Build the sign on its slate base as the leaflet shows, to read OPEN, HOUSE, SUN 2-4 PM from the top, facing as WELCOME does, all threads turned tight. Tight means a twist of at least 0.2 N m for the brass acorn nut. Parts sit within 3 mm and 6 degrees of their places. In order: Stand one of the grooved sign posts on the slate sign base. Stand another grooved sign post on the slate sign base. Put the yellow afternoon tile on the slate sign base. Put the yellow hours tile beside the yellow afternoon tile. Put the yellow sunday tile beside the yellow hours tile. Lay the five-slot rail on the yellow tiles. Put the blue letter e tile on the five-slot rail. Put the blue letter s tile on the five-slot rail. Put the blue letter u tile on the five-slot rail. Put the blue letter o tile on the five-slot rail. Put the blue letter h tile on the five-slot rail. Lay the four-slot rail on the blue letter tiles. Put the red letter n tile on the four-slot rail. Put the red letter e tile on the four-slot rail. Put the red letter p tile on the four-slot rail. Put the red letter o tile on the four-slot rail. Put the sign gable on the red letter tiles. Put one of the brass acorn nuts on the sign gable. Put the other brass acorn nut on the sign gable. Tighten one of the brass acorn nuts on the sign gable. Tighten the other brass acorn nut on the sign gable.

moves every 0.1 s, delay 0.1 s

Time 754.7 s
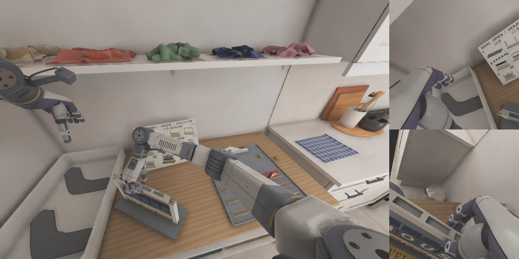C535 R443630330500600498461498408018t515530624i524562626m506563625r490543556l478542551e524592328 L404559338500600500536500407096t515512623i521394624m504394625r487393622l472396602e371551255 E478535

R500507500
Rt501512497
hold
R500500500
hold
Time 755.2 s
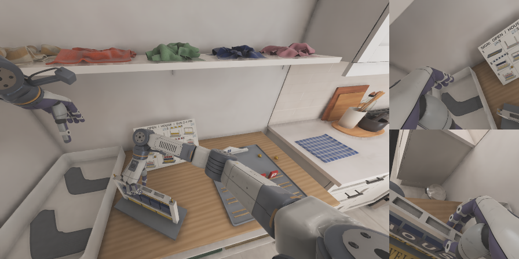C535 R443632330500600498461498408018t515530624i524562626m506563625r490543556l478542551e524592327 L404559338500600500536500407096t515512623i521394624m504394625r487393622l472396602e371551255 E478535

hold
R500510500
R500520500
R500532500
R500535500
R500531499
R500520499
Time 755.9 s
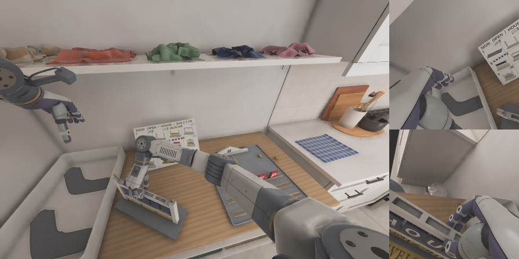C535 R443645330500600498461498408018t515530624i524562626m506563625r490543556l478542551e523598324 L404559338500600500536500407096t515512623i521394624m504394625r487393622l472396602e371551255 E478535

R501510500
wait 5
R500500500t501506498i499496499m500498499
R500499500t500499500i500499500m500499500
Rt500498500i500502500m500502500
Rt500496500i500504500m500505500
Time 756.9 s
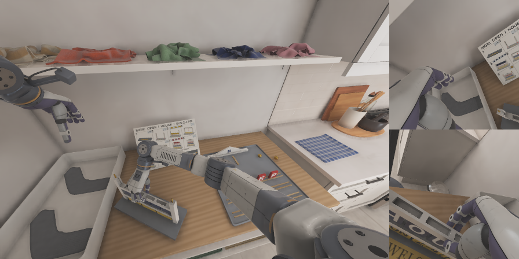C535 R443648330500600498461498408020t514528624i524562626m506563625r490543556l478542551e523599324 L404559338500600500536500407096t515512623i521394624m504394625r487393622l472396602e371551255 E478535

Rt500495500i500509500m500507500r500499502l500499501
Ri500507500r500497503l501497503
Rt501498500r500498506l501498505
R500495500t501500500i500500499r500499504
R500487500l500500502e502493505
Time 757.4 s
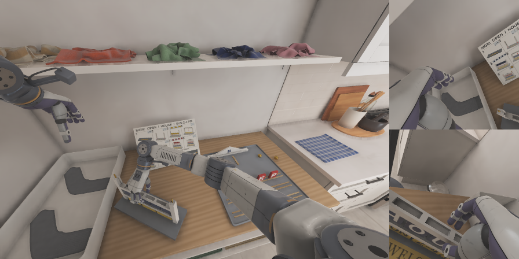C535 R443648330500600498461498408032t515523624i524571626m506570625r490540560l479539555e523598324 L404559338500600500536500407096t515512623i521394624m504394625r487393622l472396602e371551255 E478535

R500481500500503500500t500504500i500497500m500499500r500500505l500500504
R501482501501508500500t501508499i499496500m500497499r500500503l500500502
R508485503502515500500t500502500i499500500m500499500r500500504l500500503
R519486507504523499500t500505499i500498499m500496499r500500501l501500500
R533488512505530499500t500499500i500499500m501500500r500500501l501500501
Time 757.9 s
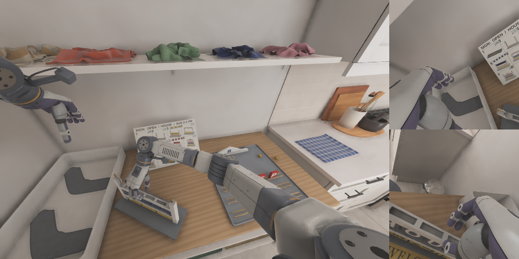C535 R445640331500600500449500414025t515528624i523568625m506568625r490540565l478539559e532598327 L404559338500600500536500407096t515512623i521394624m504394625r487393622l472396602e372551255 E478535

R546491517506534500500t500504499i500496500m500498500r500500499l501500500
R556496521506535500500t500507498i500495499m500497499r500500497l500500498
R560501523506534500500t500497500i500501500m500501500r500500501l500500501
R561506524505534499500t500495502m500500501l500500501
R560510524505534499500t500494502i500503501m500501501e569497484
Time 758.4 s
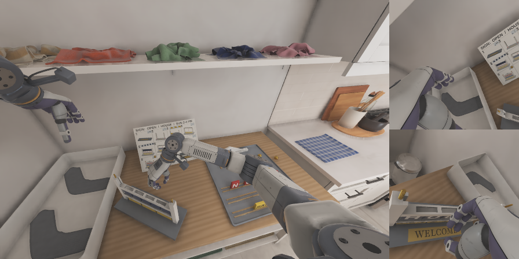C535 R469638340504599509411508455019t515531623i523565625m506566624r490540565l479539559e567601326 L404559338500600500536500407096t515512623i521394624m504394625r487393622l472396602e371551255 E478535

R559512523506535499500
R559514523506535499500
R559516521506535499500
R560517521506535499500
R559518519506534499500
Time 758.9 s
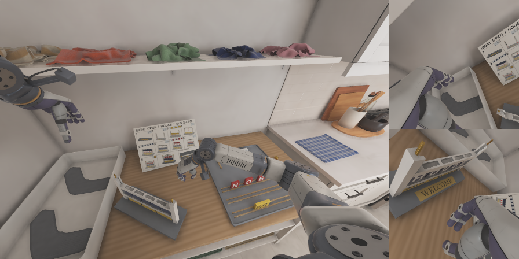C535 R499644352512598514401510513024t515527625i523566625m506566625r490540566l479539559e595598314 L404560338500600500536500407096t515512623i521394624m504394625r487393622l472396602e371551255 E478535

R560519518506535499500
R560520516506535499500
R561520513506535499500
R562520511506534499500
R563520508506534499500
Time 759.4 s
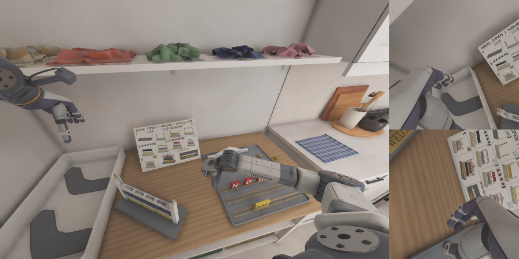C535 R529653359522597514426508566024t515527625i523566625m506566625r490540566l479539559e612594301 L404560338500600500536500407096t515512623i521394624m504394625r487393622l472396602e371551255 E478535

R561521507506534499500
R557522504506532499500
R548520503505527499500
R535515501504519499500
R521510501502512500500
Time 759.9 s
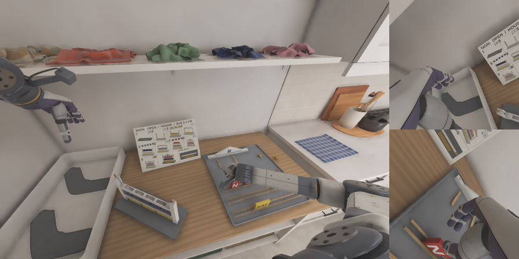C535 R554662361529595510464501593024t515527625i523566625m506566625r490540566l479539559e618592293 L404559338500600500536500407096t515512623i521394624m504394625r487393622l472396602e371551255 E478535

hold
hold
R499500500500500499500
hold
hold
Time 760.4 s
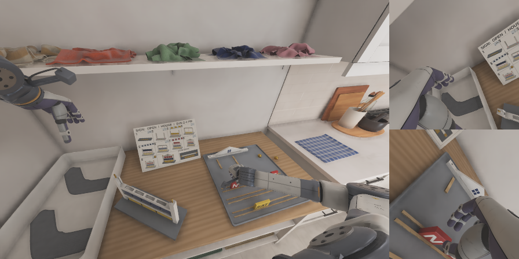C535 R560665361530595508475500597024t515527625i523566625m506566625r490540566l479539559e619592292 L404560338500600500536500407096t515512623i521394624m504394625r487393622l472396602e371551255 E478535

R500508499
R500516499t500506500i500495500m500495500e497506500
R501521499e496508500
R501518500t500506500i500495500m500495500
R500512500t500505500i500495500m500495500
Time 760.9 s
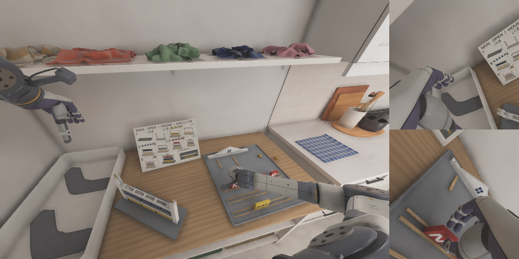C535 R560670361530595508475500597017t515531625i523563626m506563625r490540566l479539559e618594292 L404559338500600500536500407096t515512623i521394624m504394625r487393622l472396602e371551255 E478535

Rt500505500i500495500m500495500
Rt500505500i500494500m500495500
Rt500503499i500499499m500499499
Rt500508497i500497498m500498498r500500498l500500499
R500501500t501512496i499496498m500496498r500500497l500500497
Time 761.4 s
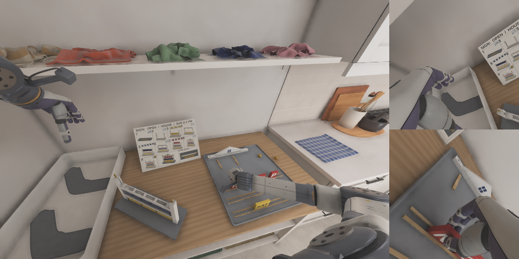C535 R560673361530595508475500597009t515534625i524558626m506558626r490540566l479539559e617595292 L404559338500600500536500407096t515512623i521394624m504394625r487393622l472396602e371551255 E478535

Rt501512496i499495498m500495498l501500497
Ri499494498m500494498r500500497
Rr500500497l501501497
R500496500
R500489500r500500497
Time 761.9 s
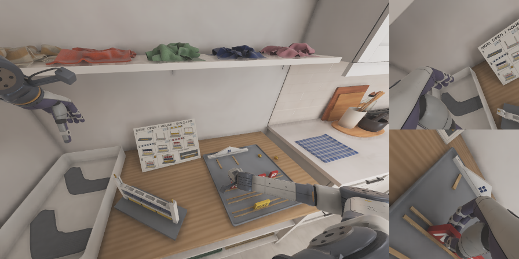C535 R560673361530595508475500597008t515536624i524558625m507559625r490540562l479539556e617595292 L404559338500600500536500407096t515512623i521394624m504394625r487393622l472396602e371551255 E478535

R496484499501498500500r500500497l500500498
R487485497500493500500
R473487493500486500500m499494497r500501497l500501498
R459484489500479500500
R447481486500473500500
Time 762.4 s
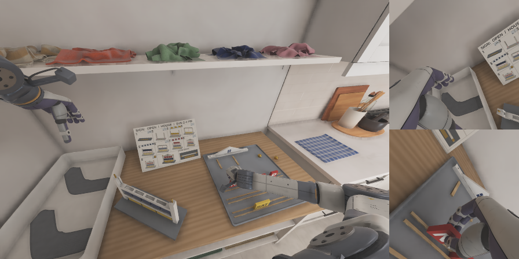C535 R555667360529595511466500594008t515536624i524558625m507559625r491540558l479540552e618593292 L404559338500600500536500407096t515512623i521394624m504394625r487393622l472396602e371551255 E478535

R441478486500469500500r499501499l500501499
R438478486499467500500
R439477486500467501500
R439477487500467501500t502512496r500502499
R439476488500467501500e476504526
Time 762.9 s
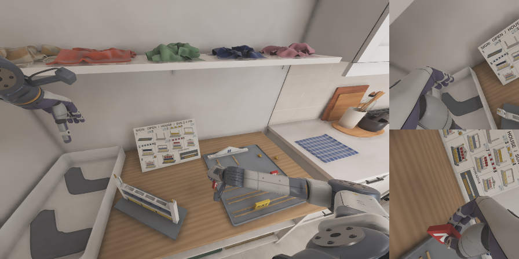C535 R524656353519595525421499562008t515536624i524558625m506558625r490542556l478542551e610597300 L404559338500600500536500407096t515512623i521394624m504394625r487393622l472396602e371551255 E478535

R438476490499467500500e471502531
R439476491499467500500
R439476493500466500500
R438475495500465501500
R438476496500465501500
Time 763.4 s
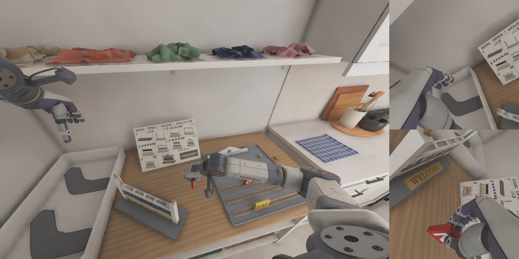C535 R496645349505595531401500516008t516536624i524558625m506558625r490543556l478542551e598598313 L404559338500600500536500407096t515512623i521394624m504394625r487393622l472396602e371551255 E478535

R438476497499465500500
R438479497500465500500
R436481497500464500500
R435486494500464501500
R435489492500465501500
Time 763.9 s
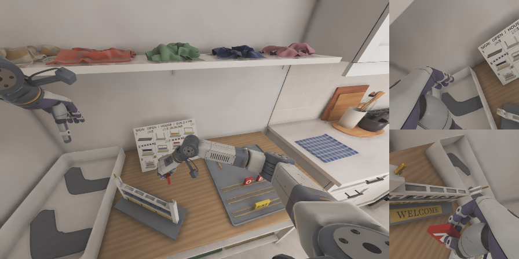C535 R465634348487595528409500458008t516536624i524558625m506558625r490543556l478542551e571595328 L404559338500600500536500407096t515512623i521394624m504394625r487393622l472396602e371551255 E478535

R435494489500466500500
R435498486500466500500
R440501485500469500500
R449503486500475501500
R465504489500482500500
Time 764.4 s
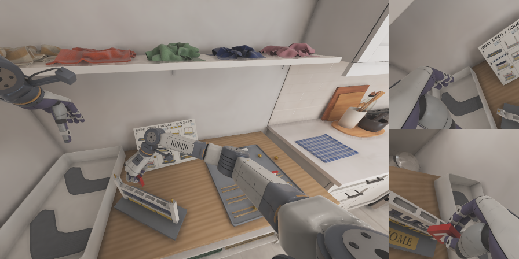C535 R433632342474595515447499415008t516536624i524558625m506558625r490543556l478542551e531591330 L404559338500600500536500407096t515512623i521394624m504394625r487393622l472396602e371551255 E478535

R481506493500490500500
R493506498501496500500
hold
hold
hold
